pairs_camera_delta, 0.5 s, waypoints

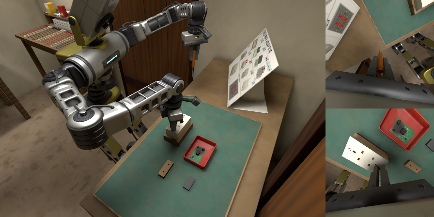R 42 73 748, 5 73 68, 22 66 -72, 6. L 148 -245 886, 5 73 69, -97 20 -14, 15. Base. Camera 668, -5 -73 -68

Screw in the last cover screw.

R: position x=-1 y=-1 z=-1 rotation rx=+3.4 ry=+49.1 rz=+45.9 grip=-6 | L: position x=+0 y=+0 z=+0 grip=-15 | base forward=+0 left=+0 turn_left=+0.0
